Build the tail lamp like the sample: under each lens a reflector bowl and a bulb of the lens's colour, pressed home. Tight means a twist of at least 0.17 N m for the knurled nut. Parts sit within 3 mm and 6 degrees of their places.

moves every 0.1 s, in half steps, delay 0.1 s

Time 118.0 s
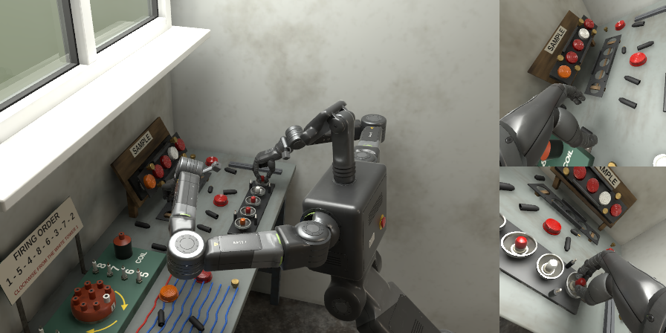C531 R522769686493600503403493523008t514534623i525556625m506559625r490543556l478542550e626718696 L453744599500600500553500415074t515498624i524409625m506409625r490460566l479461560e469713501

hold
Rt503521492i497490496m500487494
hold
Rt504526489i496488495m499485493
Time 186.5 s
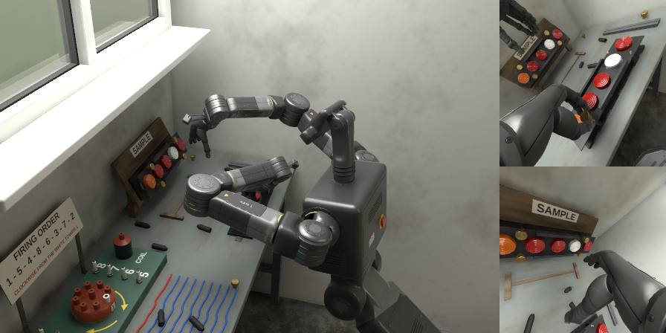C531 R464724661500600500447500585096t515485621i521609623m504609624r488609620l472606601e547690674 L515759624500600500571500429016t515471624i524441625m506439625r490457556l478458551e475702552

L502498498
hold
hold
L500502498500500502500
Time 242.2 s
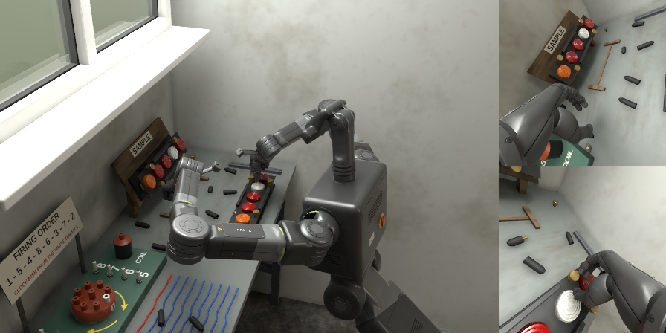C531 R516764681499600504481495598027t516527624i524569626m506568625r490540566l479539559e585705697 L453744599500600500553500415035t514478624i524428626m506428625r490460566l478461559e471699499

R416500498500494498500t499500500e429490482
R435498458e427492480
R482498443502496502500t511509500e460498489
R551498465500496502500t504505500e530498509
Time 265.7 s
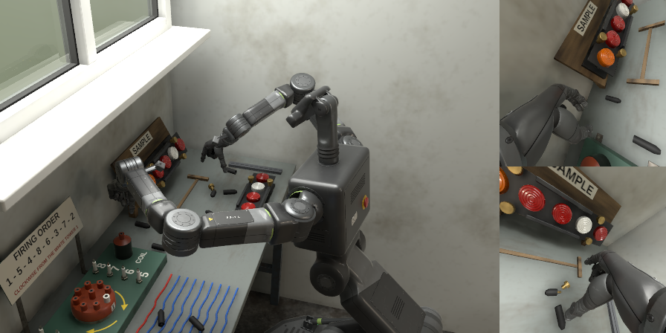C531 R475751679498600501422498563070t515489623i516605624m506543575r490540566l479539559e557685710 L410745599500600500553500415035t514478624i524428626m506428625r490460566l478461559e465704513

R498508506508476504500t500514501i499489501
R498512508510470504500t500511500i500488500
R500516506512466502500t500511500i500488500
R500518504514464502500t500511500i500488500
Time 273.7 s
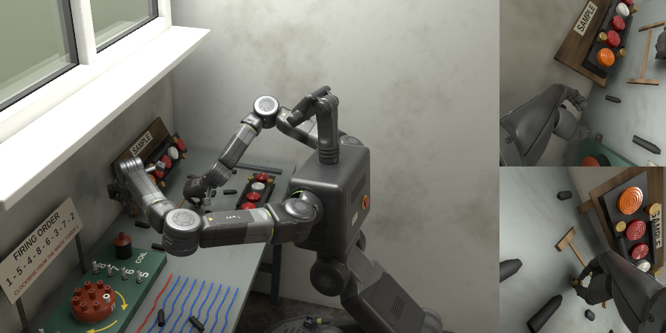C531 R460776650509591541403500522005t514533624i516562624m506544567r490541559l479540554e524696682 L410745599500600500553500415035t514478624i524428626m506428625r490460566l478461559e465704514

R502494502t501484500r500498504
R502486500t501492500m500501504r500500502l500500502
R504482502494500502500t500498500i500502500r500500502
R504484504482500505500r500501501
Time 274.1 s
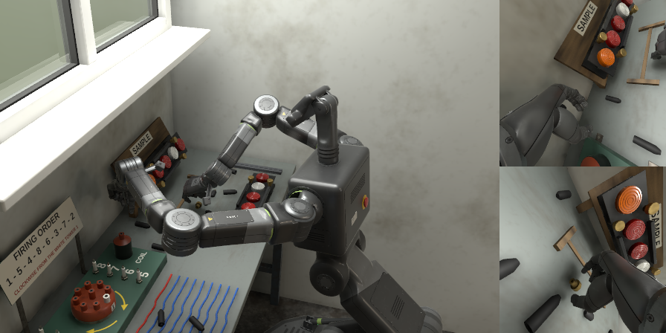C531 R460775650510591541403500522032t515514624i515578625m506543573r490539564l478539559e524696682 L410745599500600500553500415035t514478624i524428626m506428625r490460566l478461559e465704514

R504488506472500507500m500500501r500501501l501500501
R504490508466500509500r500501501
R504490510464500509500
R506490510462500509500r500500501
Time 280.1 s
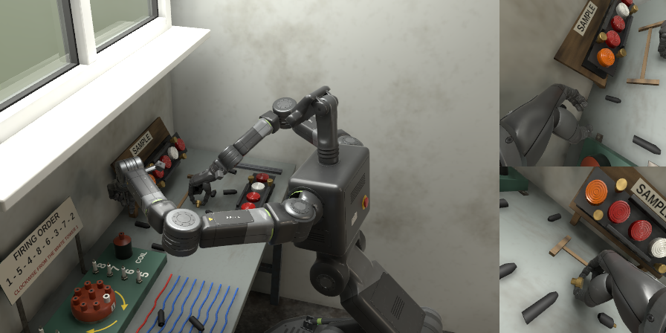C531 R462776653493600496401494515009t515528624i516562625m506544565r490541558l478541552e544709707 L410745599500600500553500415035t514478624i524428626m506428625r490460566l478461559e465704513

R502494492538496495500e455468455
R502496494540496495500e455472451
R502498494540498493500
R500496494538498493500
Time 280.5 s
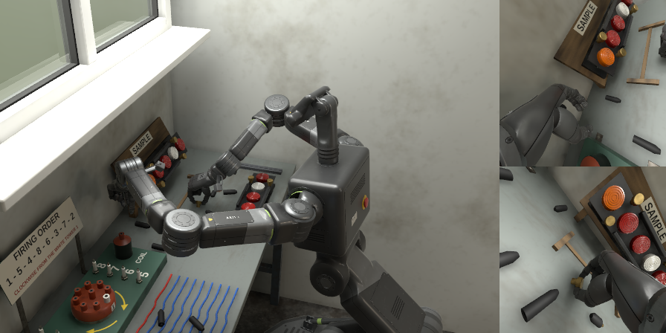C531 R462776652496597523401494511009t515528624i516562625m506544565r490541558l478541552e535702699 L410745599500600500553500415035t514478624i524428626m506428625r490460566l478461559e465705513

R502498492538498493500
R502500494540496493500
R502502494538496493500
R502502494538498493500
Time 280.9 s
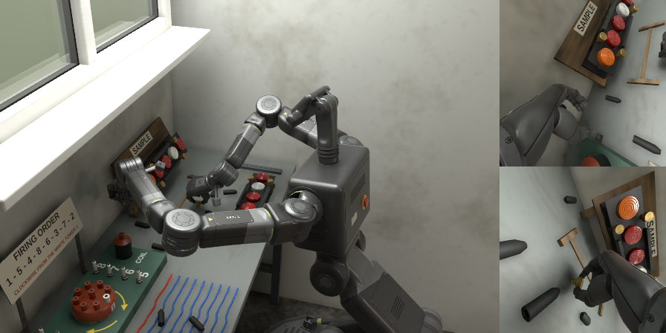C531 R461775652500587549400496507009t515528624i516562625m506544565r490541558l478541552e527698687 L410745599500600500553500415035t514478624i524428626m506428625r490460566l478461559e465704513

R500502494538498493500e466512445
R500502494538498493500e469528453
R502506496532498495500e477540469
R502504496526498497500e483538475
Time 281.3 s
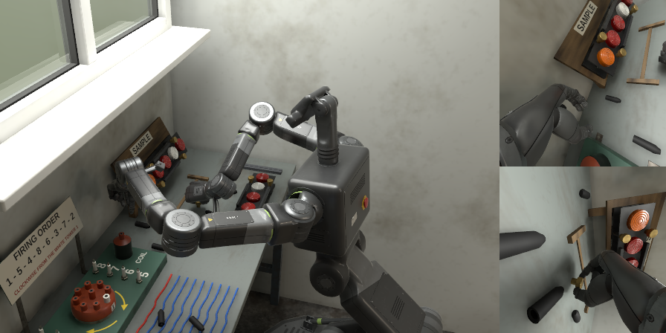C531 R461776651503571570400499505009t516528624i516562625m506544565r490541558l478541552e520700677 L410745599500600500553500415035t514478624i524428626m506428625r490460566l478461559e465705514

R504508498516500496500e490534490
R502506500e496526498
Re498516502
R502500502
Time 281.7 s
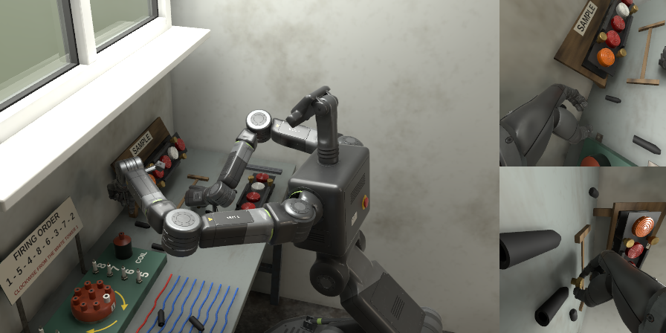C531 R461777651504564577400500505009t516528624i516562625m506544565r490541558l478541552e518707674 L410745599500600500553500415035t514478624i524428626m506428625r490460566l478461559e465704514

hold
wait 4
R502500502
hold
hold
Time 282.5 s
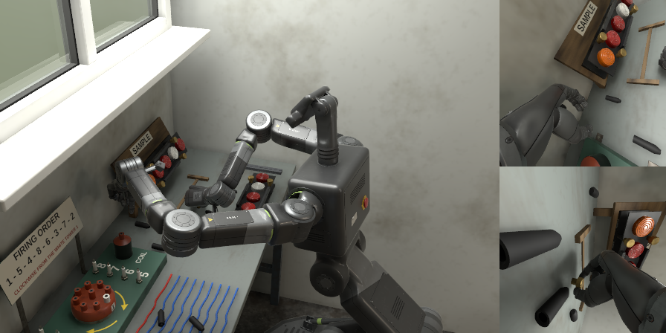C531 R461777651504564577400500505009t515528624i516562625m506544565r490541558l478541552e518707674 L410745599500600500553500415035t514478624i524428626m506428625r490460566l478461559e465705514

hold
Rt500504499i500496499
Rt501500500i501500500
Rt500499500i500501500
Rt500499500i500502500
Rt500498500i499502500
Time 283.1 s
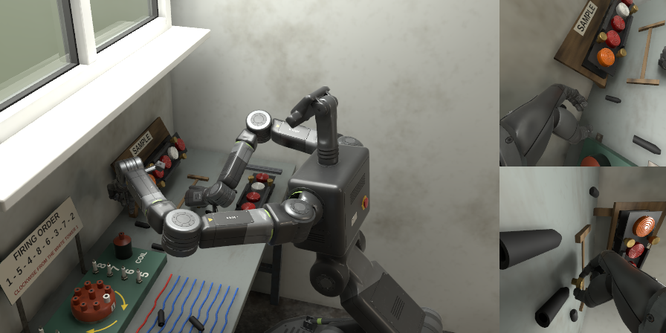C531 R461777651504564577400500505012t515527624i516564625m506544565r490541558l478541552e518708674 L410745599500600500553500415035t514478624i524428626m506428625r490460566l478461559e465705514

Rt501497500i500503500
Rt500492500i500509500m500500502r500500502l500500502
Rt500492500i500511500m500500504r500499504l500500503
Rm500500506l500499503
Rm500500506l500500502
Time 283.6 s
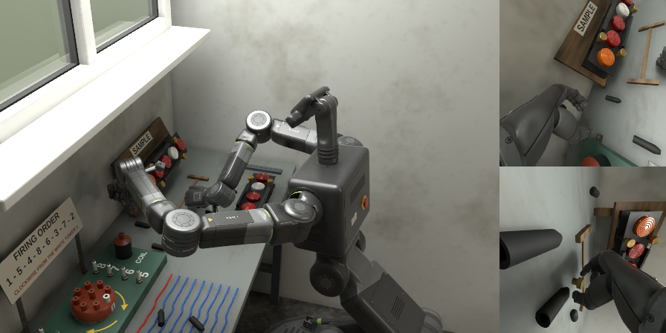C531 R461777651504564577400500505023t515520624i515572625m506544567r490541560l478541554e518708674 L410745599500600500553500415035t514478624i524428626m506428625r490460566l478461559e465705514

Rm500500505r500500502l500500502
Rr500500502
R504496500r500500502l500500502
R504492500m500500501r500500502
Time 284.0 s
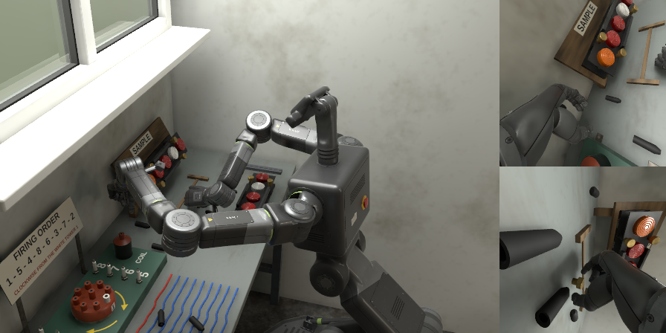C531 R461777651504564577400500505027t515517624i515576625m506544573r490540563l478540557e518708674 L410745599500600500553500415035t514478624i524428626m506428625r490460566l478461559e465705514

R502486500r500500502l501500501
R502482502r500500502
R502478502492502504500l501499501
R502474504480506509500
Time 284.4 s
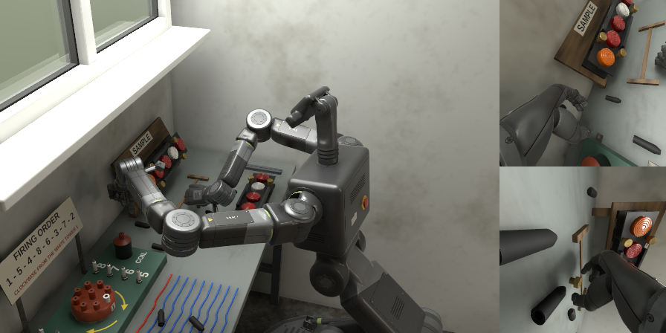C531 R461775651504564577400500505028t515517624i515576625m506543574r490540565l478540558e518706675 L410745599500600500553500415035t514478624i524428626m506428625r490460566l478461559e465705514

R502470506472512513500
R504472506470514513500
R502472506468514513500
R502474506468514513500
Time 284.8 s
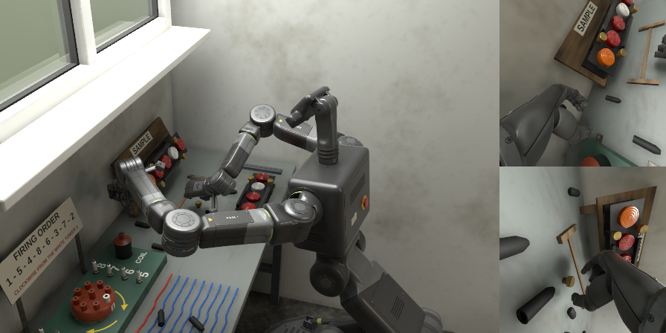C531 R461771652504576565401494512028t515517624i515576625m506543574r490540566l479539559e522704681 L410745599500600500553500415035t514478624i524428626m506428625r490460566l478461559e465705514

R502474506470514511500
R504476504474514509500
R504482504480510507500
hold
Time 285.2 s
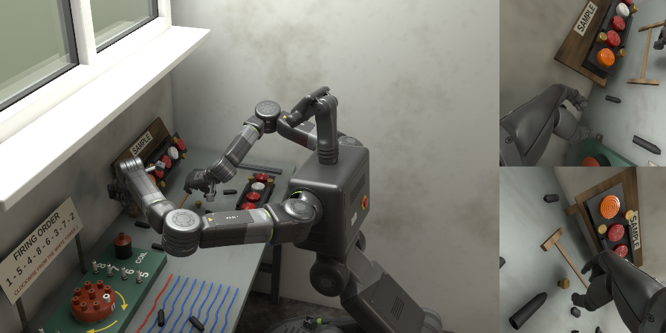C531 R461766652502588547403490523028t515517624i515576625m506543574r490540566l479539559e526704688 L410745599500600500553500415035t514478624i524428626m506428625r490460566l478461559e465705514

hold
hold
R502498500t500499500i500501500
Rt500493501i501509501m499501511
Rt500483501i504519501m498514534
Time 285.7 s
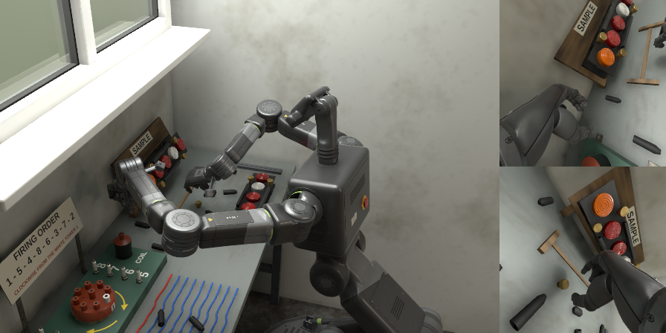C531 R461766652502590543404490526028t515517624i515577625m506543574r490540566l479539559e527704690 L410745599500600500553500415035t514478624i524428626m506428625r490460566l478461559e465705513

Rt500476499i505524499m499544547
Rt500478498i506519498m501557536
Ri505510498m502545515
Rm501524501
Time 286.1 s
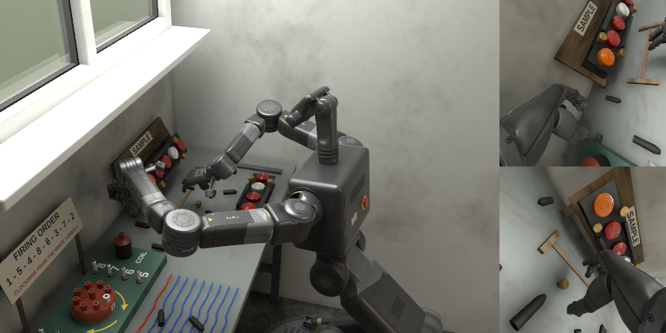C531 R461766652502590543404490526084t515493624i520602625m505583624r490540566l479539559e527704690 L410745599500600500553500415035t514478624i524428626m506428625r490460566l478461559e465705513

hold
Rm500503499
R502498500498502500500t500508502i500497501m500497500
R502498502496502502500t500513502i500492501m500491500
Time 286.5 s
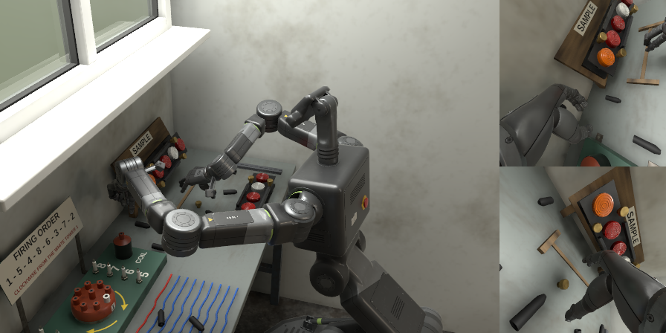C531 R461766652502590543404490526096t515488623i524605624m506606625r490540566l479539559e527704690 L410745599500600500553500415035t514478624i524428626m506428625r490460566l478461559e465705513

R502500502492504502500t500515501i500489501m500488500
R504502502488506504500t500511500i500489500m500488500
R502502502486508504500t500509499i500490499m500488500
R502502504484508504500t500511500i500490500m500488500
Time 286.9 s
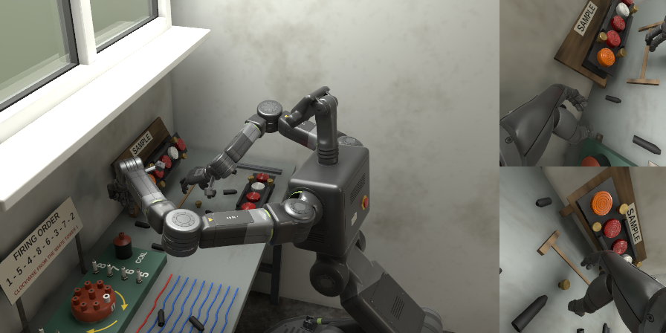C531 R461766652502592538405490529075t515504625i523593626m506594625r490540566l479539559e528705691 L410745599500600500553500415035t514478624i524428626m506428625r490460566l478461559e465705513

R502502504484508504500t500513500i500489500m500488500
R504504504482510503500t500510500i500488500m500488500
R504504502480510505500t500502500i500499500m500499500
R502504502480512505500t501506499i500497499m500498499r500500497l500500498
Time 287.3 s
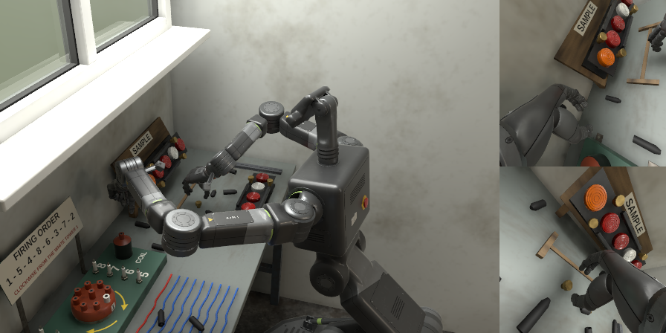C531 R461767652502596527407492536046t515517625i523579626m506578625r490540566l479539559e530707694 L410745599500600500553500415035t514478624i524428626m506428625r490460566l478461559e465705514

R502504504480512503500t500502500i500496500m500497500r500500501l500500501
R502504504482510501500t500501500i500497500m500497500r500500501l500500501
R504502504482510501500
R504502504484508502500t500502500i500499500m500499500
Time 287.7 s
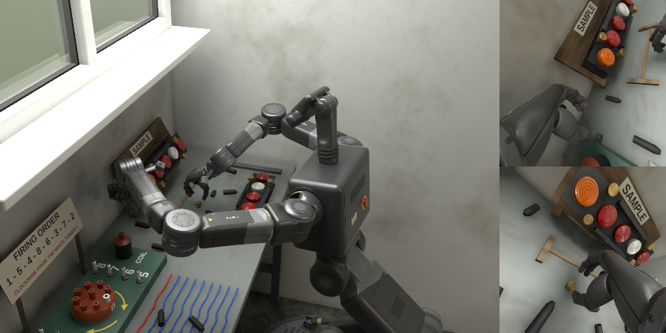C531 R461769652501599513410495544040t515520624i523575625m506575625r490540566l479539559e532710697 L410745599500600500553500415035t514478624i524428626m506428625r490460566l478461559e465705513

R502502502484508504500t500507499i500497499m500497499r500500498l500500498
R502502502488506502500t500501500i500499500m500499500r500500499l501500500
R502502502490506502500t500497500r500500501
R502500502494504500500r500500501l500500501
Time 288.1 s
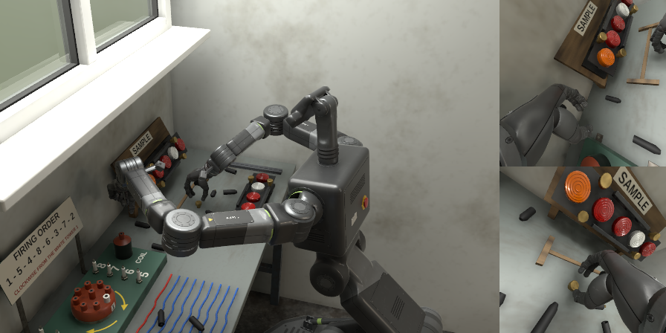C531 R461770652500600503413499549034t515524624i523574625m506573625r490540565l479539559e534713699 L410745599500600500553500415035t514478624i524428626m506428625r490460566l478461559e465705513

hold
hold
hold
R506508500502500504500t500505500i500495500m500495500
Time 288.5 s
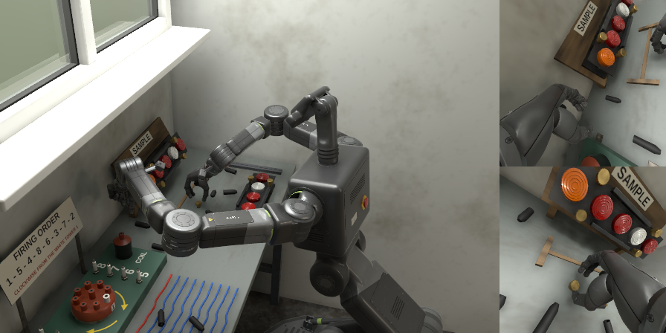C531 R461770652501600500414501551040t515519624i523574625m506574625r490540566l478539560e535713700 L410745599500600500553500415035t514478624i524428626m506428625r490460566l478461559e465705513

R506518500504500508500
R506526500504500508500i500495500m500495500
R504526500t500504500i500495500m500495500
R504520500i500495500m500495500
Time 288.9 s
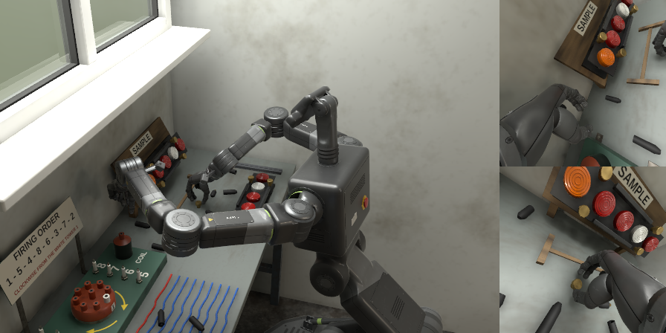C531 R462774652497600502414496550029t515524624i523569625m506568625r490540566l478539560e535715700 L410745599500600500553500415035t514478624i524428626m506428625r490460566l478461559e465705513

R504510500t500503500i500495500m500495500
R502504500t500504500i500495500m500495500
R502500502t500504500i500495500m500495500
Rt500504500i500495500m500495500
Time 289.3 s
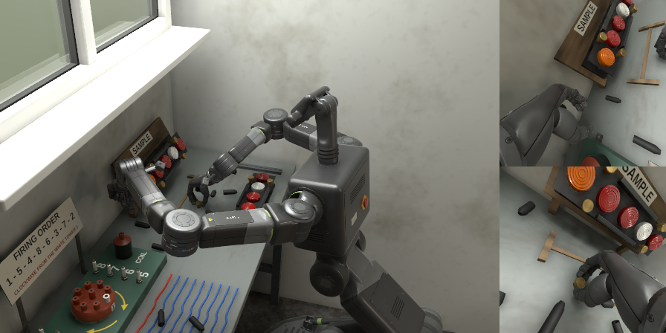C531 R462777652496600502414496550019t515528624i524563625m506562625r490540566l478539560e535717700 L410745599500600500553500415035t514478624i524428626m506428625r490460566l478461559e465705513

Rt500501500i500499500m500499500
Rt500507498i500498499m500498498r500500499l501500499
Rt501513496i499496498m500496497r500500497l501500497
Rt501515496i499493498m500494497
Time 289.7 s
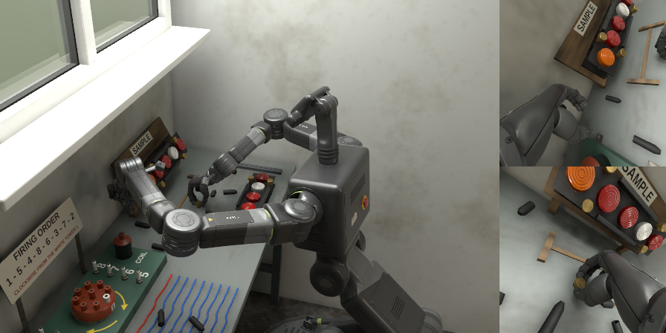C531 R462776652496600502414496550017t515529624i524561626m506561625r490540566l479539559e535717700 L410745599500600500553500415035t514478624i524428626m506428625r490460566l478461559e465705513

Rt501513496r500500497l501500497
Ri499492497m500492497r500500497
Rr500500497l500500498
Ri498493498r500500497l500500498
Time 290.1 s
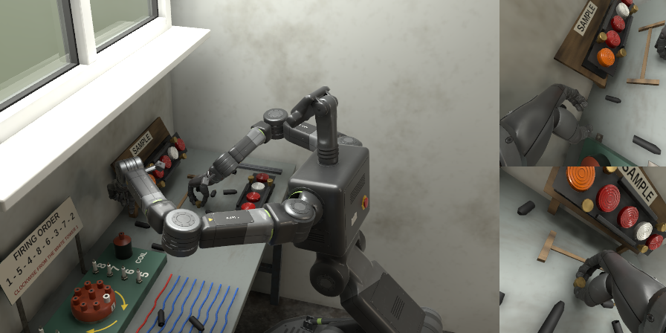C531 R462777652496600502414496550016t515530624i524560625m506561625r490540562l479539555e535717700 L410745599500600500553500415035t514478624i524428626m506428625r490460566l478461559e465705513

hold
Rt501514496m500494498r500501497l500501498
R502496500
hold
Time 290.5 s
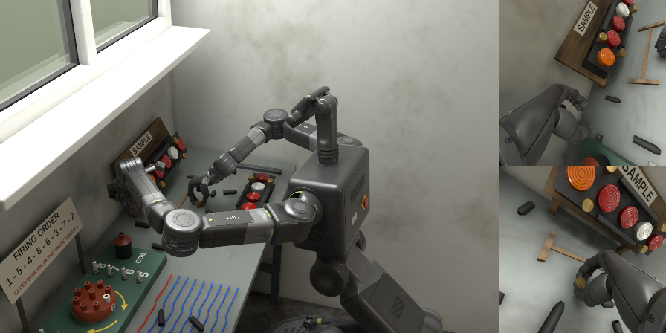C531 R462777652496600502414496550016t515530624i523561625m506561625r490540558l479540553e535717700 L410745599500600500553500415035t514478624i524428626m506428625r490460566l478461559e465705513

Rr500501499l500501499
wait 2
R502486500t502514496m499493497r499501499l500501499
R504472498500502500500
R510448496500506500500
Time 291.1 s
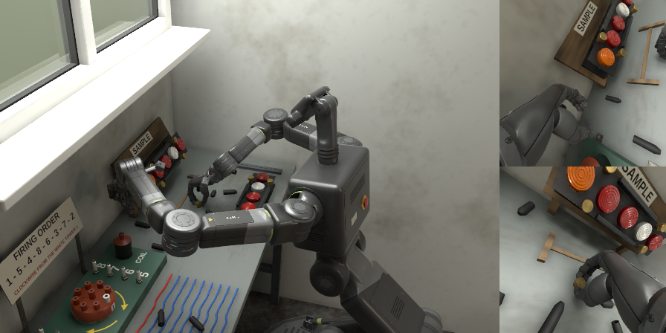C531 R462776652496600502414496550016t515530624i523561625m506561625r490541557l478542552e535716700 L410745599500600500553500415035t514478624i524428626m506428625r490460566l478461559e465705513

R518430489498510500500r500501499
R539422475498512500500
R559430458498514498500
R578452446498516496500
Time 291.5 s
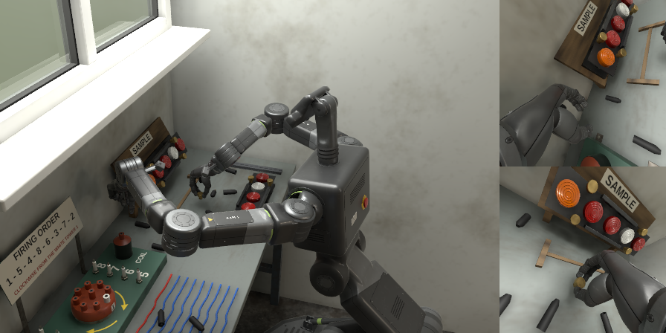C531 R465763650496600501417496556016t516530624i523561626m506560625r490542556l478542551e535710700 L410745599500600500553500415035t514478624i524428626m506428625r490460566l478461559e465705513

R588472439498516496500e481472473
R592488437498516498500e479452463
R592496437498516498500e479426453
R586500441498514496500e480424445
